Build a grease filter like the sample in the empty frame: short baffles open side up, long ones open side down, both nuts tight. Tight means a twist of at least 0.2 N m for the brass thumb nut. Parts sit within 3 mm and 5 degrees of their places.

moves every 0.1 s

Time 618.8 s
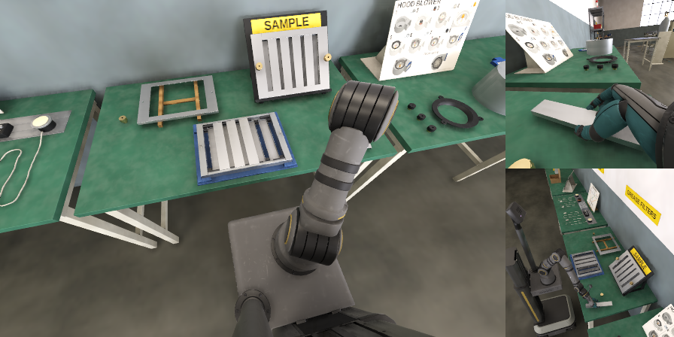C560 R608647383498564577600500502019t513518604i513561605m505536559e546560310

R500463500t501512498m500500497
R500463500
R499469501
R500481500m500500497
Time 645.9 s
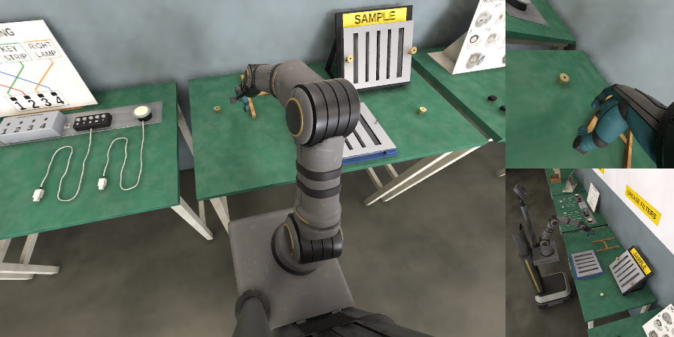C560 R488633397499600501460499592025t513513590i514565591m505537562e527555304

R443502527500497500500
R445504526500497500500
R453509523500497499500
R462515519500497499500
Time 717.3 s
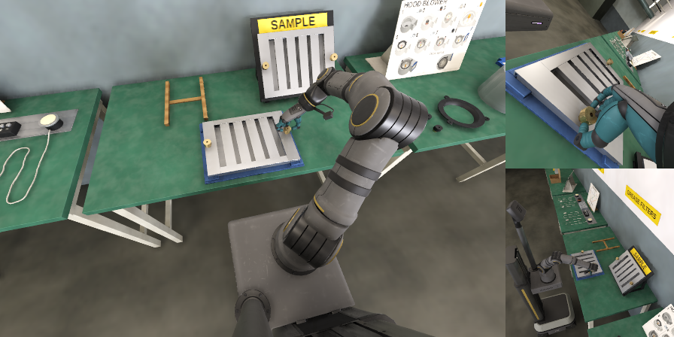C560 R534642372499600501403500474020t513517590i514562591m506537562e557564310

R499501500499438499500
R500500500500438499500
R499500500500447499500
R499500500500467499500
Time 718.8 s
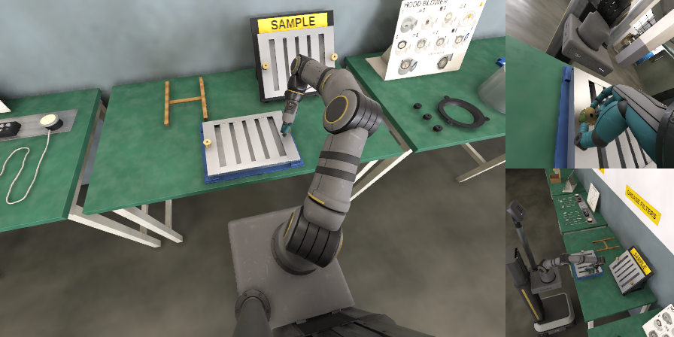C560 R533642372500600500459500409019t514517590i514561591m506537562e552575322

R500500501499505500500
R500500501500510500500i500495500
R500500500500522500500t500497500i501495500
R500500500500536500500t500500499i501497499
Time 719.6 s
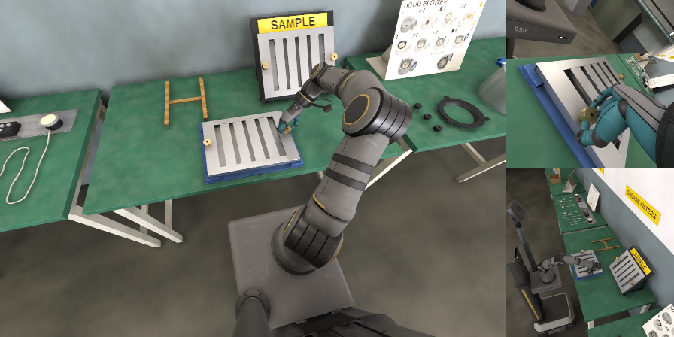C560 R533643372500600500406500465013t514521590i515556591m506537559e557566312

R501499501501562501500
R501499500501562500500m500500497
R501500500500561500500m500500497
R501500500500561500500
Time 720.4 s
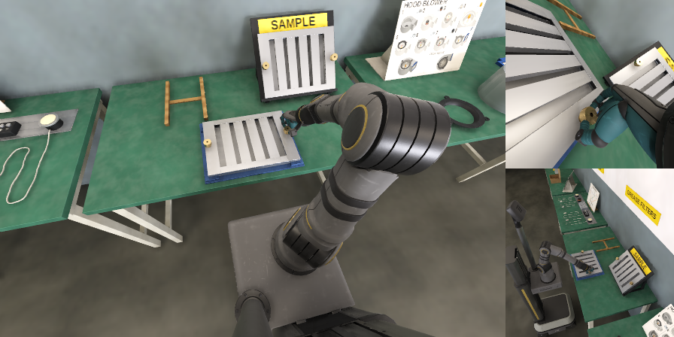C560 R534643372500600500460500592012t514522590i514556592m506537554e542548287

R501500499500525500500
R501500499500522500500
R501500499500522500500
R500500499500521500500
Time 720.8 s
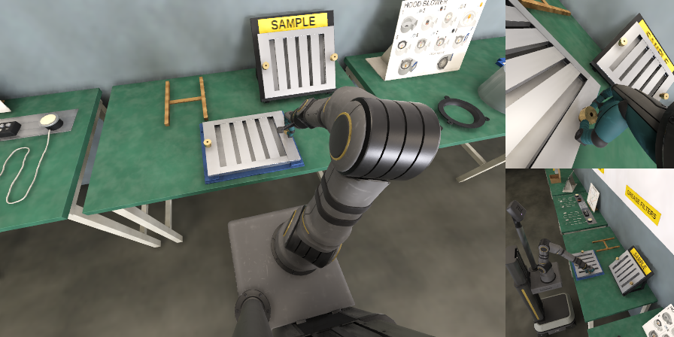C560 R534643372500600500491500600012t515522590i514556592m506537553e537547285

R500500499500520500500
R500500499500519500500
R500500500500519500500e486500500
R500500500500519499500
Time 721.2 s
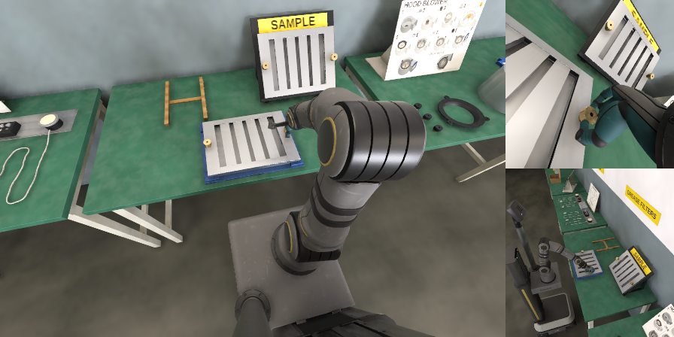C560 R534643372499600500516500599012t514522590i514556592m506537553e532547284

R500500500500520499500
R500500500500524499500
R500500500499537499500e479504509
R500500500499550499500
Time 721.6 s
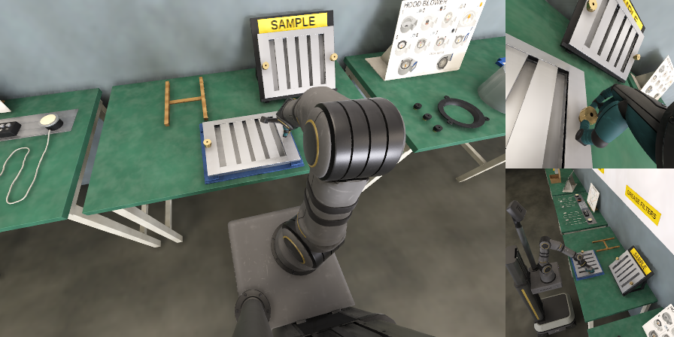C560 R534643372498600500546501589012t514522590i514556592m506537553e528547286

R500499500500559498500
R500499500500561498500
R500499500500561499500
R500499500500561499500
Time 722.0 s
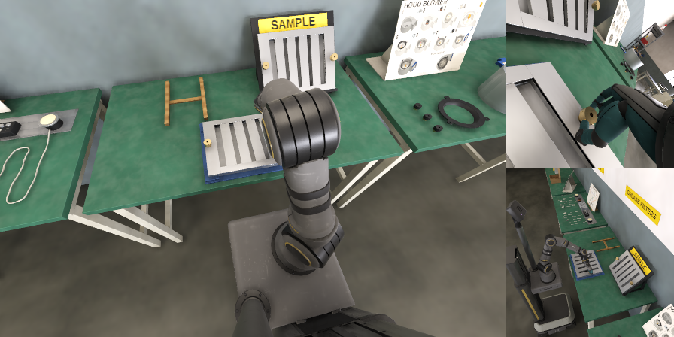C560 R534643372500600500591500542012t514522591i514556592m506537553e515553295

R499499500500561499500
R499500500499561499500
R499500500499561500500
R499500500499561500500
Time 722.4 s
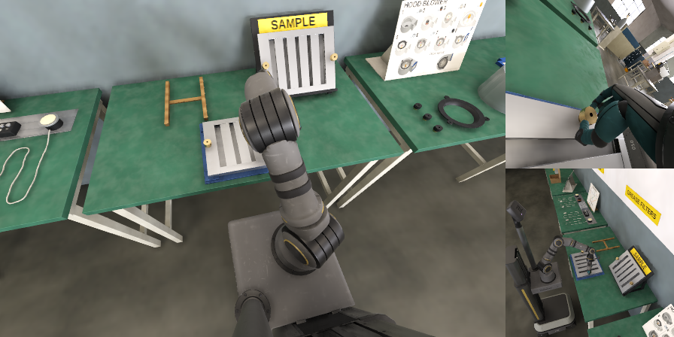C560 R534643372500600501594500465012t514522591i514556592m506537553e508564309

R499500501500560500500
R499500501500554500500t499508497i502490496m500501499
R500500501500534500500
R500499501499515500500
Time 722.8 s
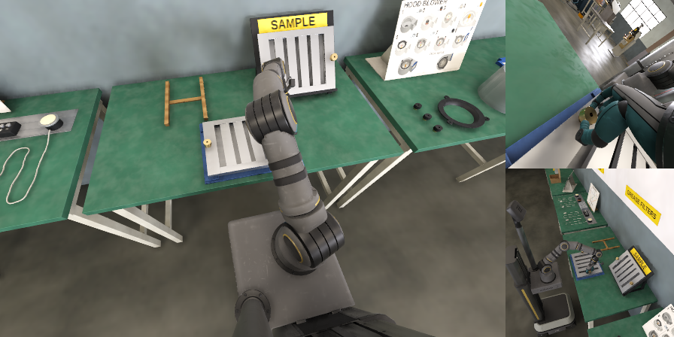C560 R533643372501600500544500410013t514522591i515556592m506538553e511573320

hold
hold
hold
R499500500501497501500t501505498i501493497
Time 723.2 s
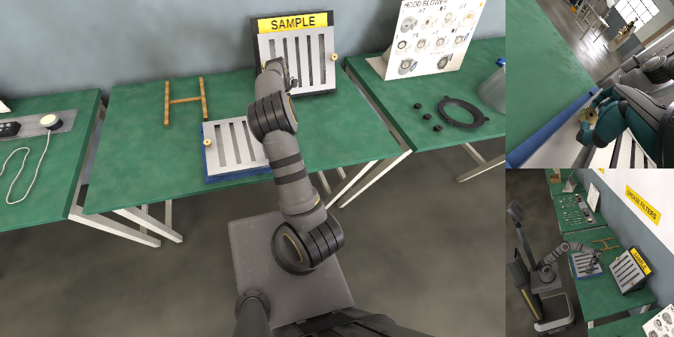C560 R534643372501600500541499409013t513522591i515556592m506538552e511574320

R499500500501494501500t500501500i500498500
R499500500501482501500t500499500i500501500
R499500501500469500500t499498500i500502500
R500500500500455500500t499497500i500502500
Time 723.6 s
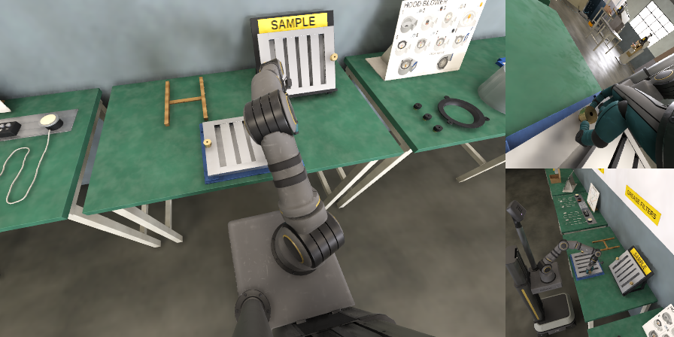C560 R533643372499600501557501418015t513521591i515558592m506538552e510571317

R501500500500444500500t499497500i500502500
R501500500500438500500t500497500i500503500
R500499500500436499500m500500501
R500499500500436499500i499502500m500499504
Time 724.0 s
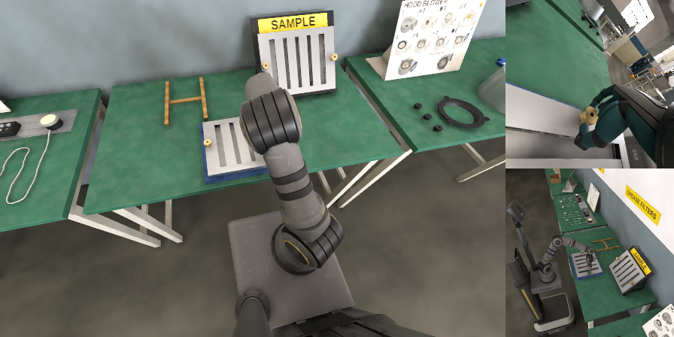C560 R534643372499600501599501485020t513517591i515561592m506538553e509561305

R500499500500436499500i499501499m500500505
R500500500499436499500t501500500i499500499m500500505
R500500500500436499500m500500505
R500500500500436500500m500499504
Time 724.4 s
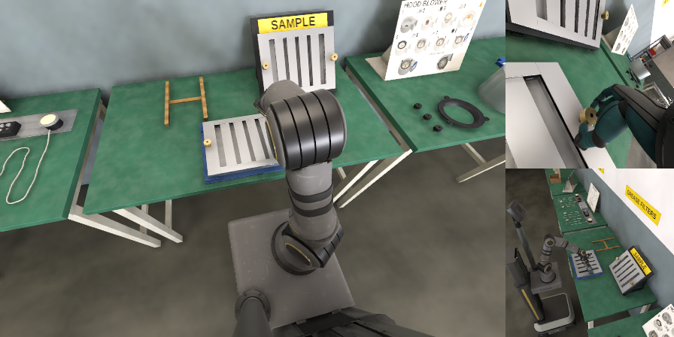C560 R534643372500600500579500561020t514517591i514562591m506537559e518551292

R500500500500439500500m500499504
R500500500500452500500
R500500500500466500500
R500500500500475500500
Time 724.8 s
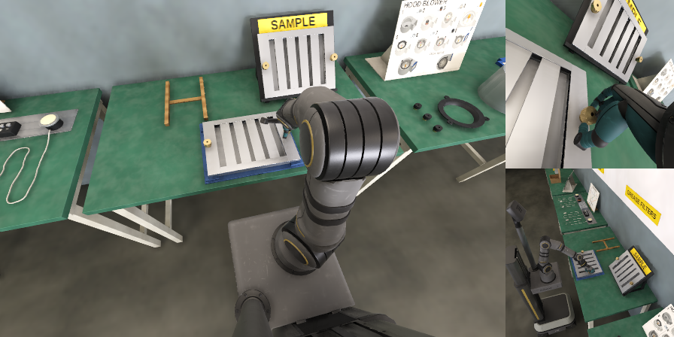C560 R534643372500600499533501594019t514517591i514562591m506536562e528547285

R500500501500478501500
R501500501500479501500
R501500501500479500500
R501499500500479499500
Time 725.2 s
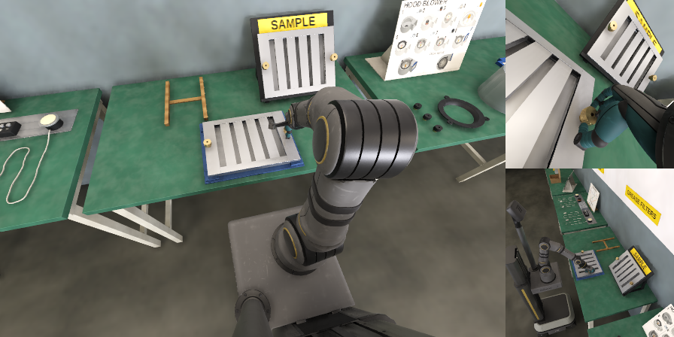C560 R534643372500600499507501600019t514517591i514562591m506536562e532547285

R500499500500479500500e516500501
R500499501500479500500
R500499501500478501500
R500499502500478501500
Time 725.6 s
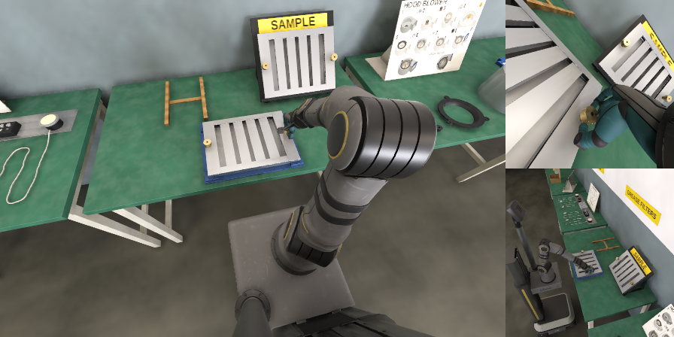C560 R534643372501600499481501598019t514517591i514562591m506536562e537547286

R500499502500475501500
R500500501500463500500e522506513
R500500501501449500500
R500499501501441501500
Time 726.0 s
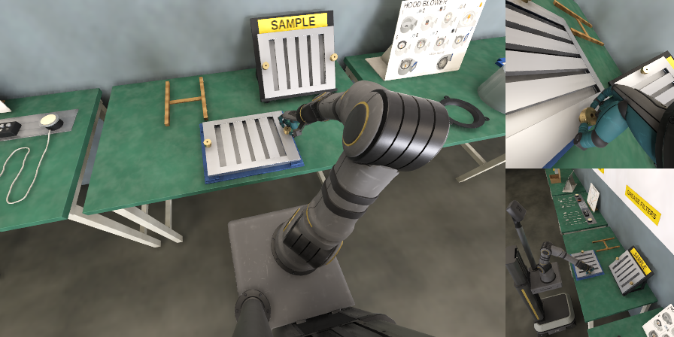C560 R534643372501600499443501582019t514517591i514562591m506536562e544549290

R500500501500438501500
R501500500499437500500
R501501500499437500500
R501501500500438500500
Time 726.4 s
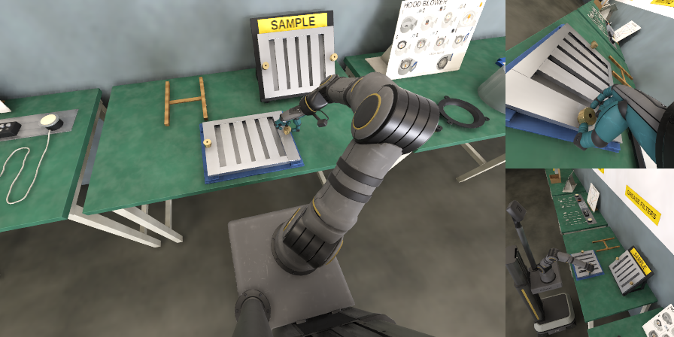C560 R533642372500600500400500507019t514517591i514562591m506536562e554558303

R501501500500438500500
R500501500500438499500
R500501500499438499500
R500501500499438499500
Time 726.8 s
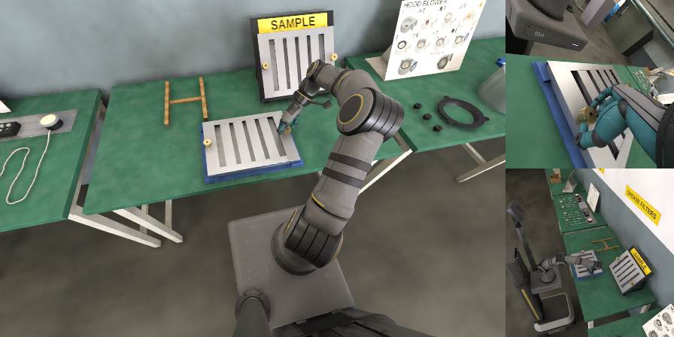C560 R533643372499600501425500434019t514517591i514562591m506536562e556569316

R500500500500443499500
R499500500500462499500
hold
hold
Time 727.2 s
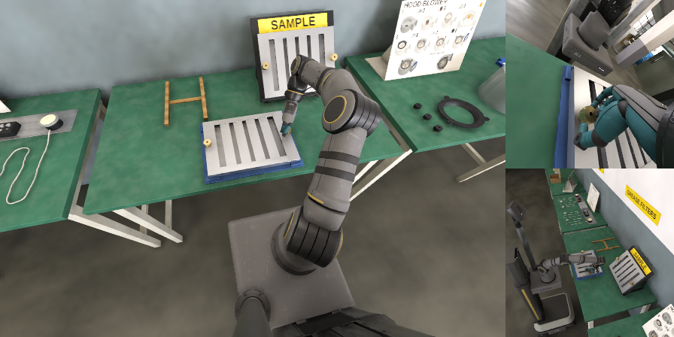C560 R533643372499600500459500409019t514517591i514562591m506536562e551575323

R500500500500499499500
hold
hold
R500500500500501499500t500504500i500497500
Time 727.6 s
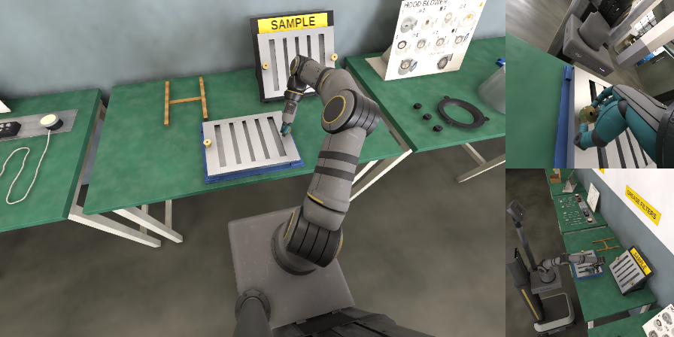C560 R533643372500600500460500408019t514517591i514562591m506536562e551575323

R501500500500503499500t501505500i501495500
R501500500500506499500
R501500500500510500500i500495500
R500500500500522500500t500498499i500499499
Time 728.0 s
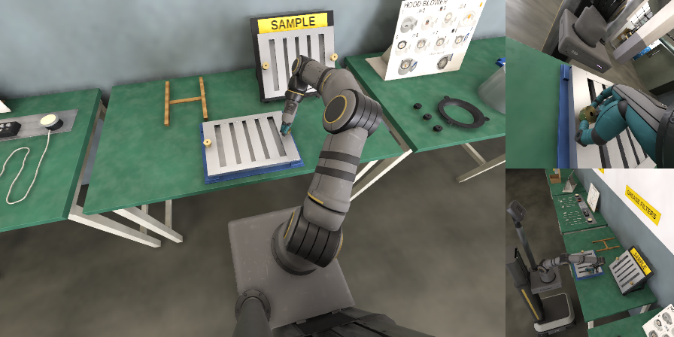C560 R533643372501600500454501411014t514521591i514558592m506536562e551575322

R501500500500536500500t500502498i501496498m500500498
R501499501500549500500t500506497i501493497m500500497e518483478
R501499501500556501500t500508498i501492497
R501499501500560501500t501508498i501491497m500500497
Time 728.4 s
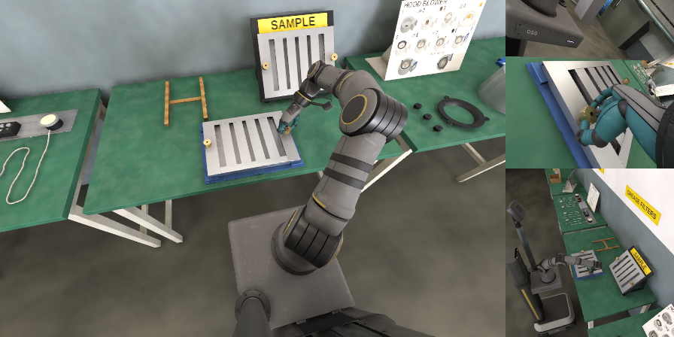C560 R533643372501600500410501456012t514522590i514556591m506537560e557569315

R501499500500561501500t501508498i502490497m500500497
R501499500500562500500
R501499500500561500500t501509497m500500497
R501499500500561500500i501491496
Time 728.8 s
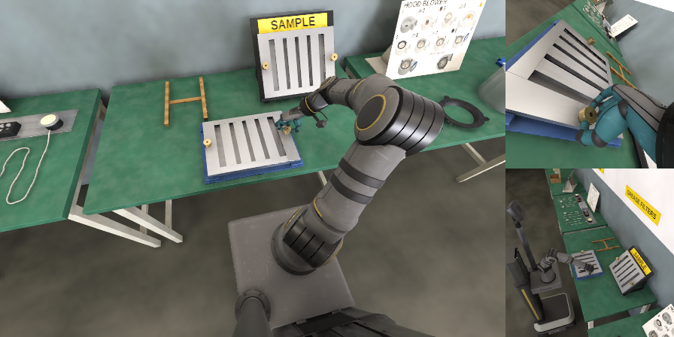C560 R534643372500600499403501523012t514521591i515556592m506537557e555558302

R501500499500561500500
R501500499500562500500m500500498
R501500499500559500500
R500499499501548500500
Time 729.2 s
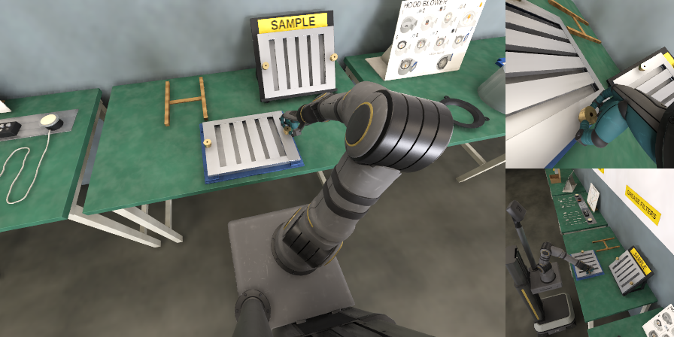C560 R534643372499600499454501589012t514522591i514556592m506537554e545549290

R500500499501535500500m500501499
R500500499500527499500
R500500499499524499500
R500500499499524500500
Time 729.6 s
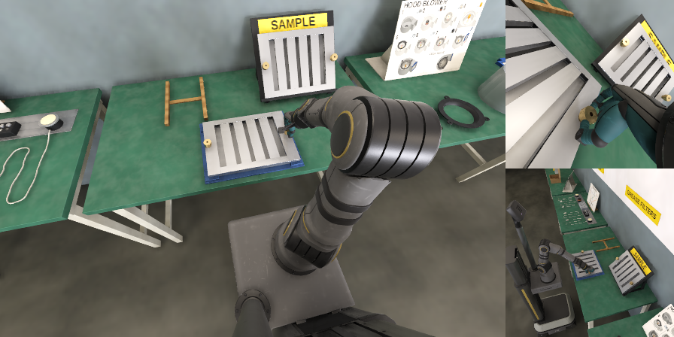C560 R534643372500600499488501599012t515522590i514556592m506538553e538547286

R499500499500523500500
R499500499500521500500
R499500500500520500500e484500499
R499500500500520500500
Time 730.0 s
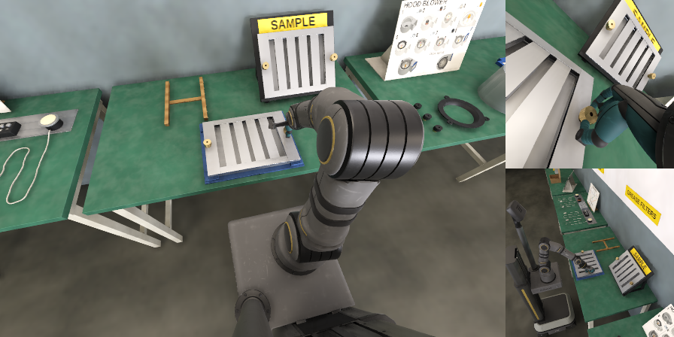C560 R534643372499600499512501599012t514522590i514556592m506538553e533547285

R499500500500521499500
R499500500500524499500
R500500500500535499500e481503507
R500499500500549499500
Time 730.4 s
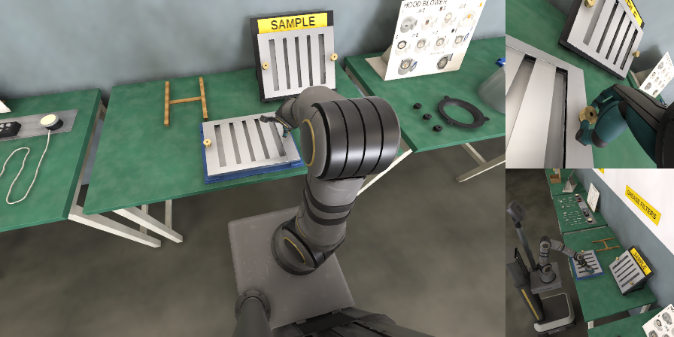C560 R534643372498600499550501587012t514522590i514556592m506538553e528547286

R499499500500558499500
R499499500500561499500
R499499501500561499500
R499499501500561499500
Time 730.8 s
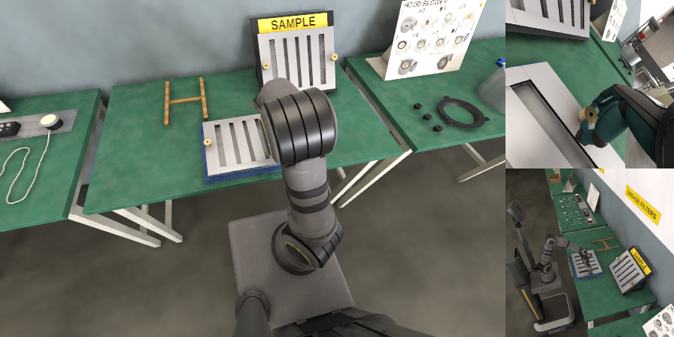C560 R534643372499600501596501527012t514522591i514556592m506538553e516552294

R499499501500561499500
R499499501500561500500
R499499501499561500500
R500499501499561500500
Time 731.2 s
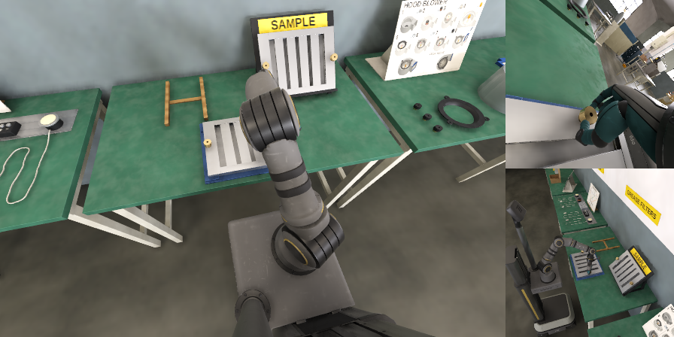C560 R534643372500600501588501452012t514522591i514556592m506538553e508563308

R500499501499561500500
R500499501500557500500
R500499501500539500500
hold
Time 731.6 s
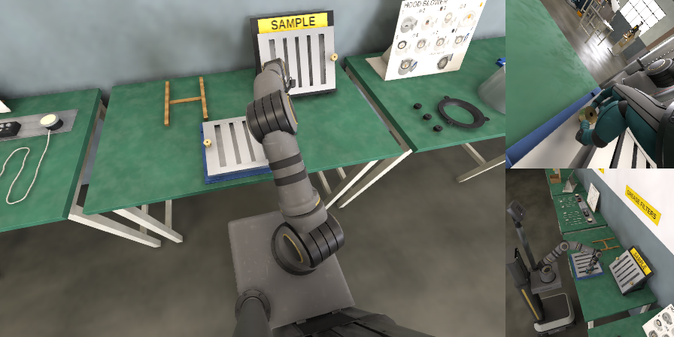C560 R534643372501600501543501410012t514522591i514556592m506538553e511573319

hold
hold
R500499501499499501500t501506498i501492496
R500499501499495501500t500502499i500497499
R500499501499483501500t500499500i500501500
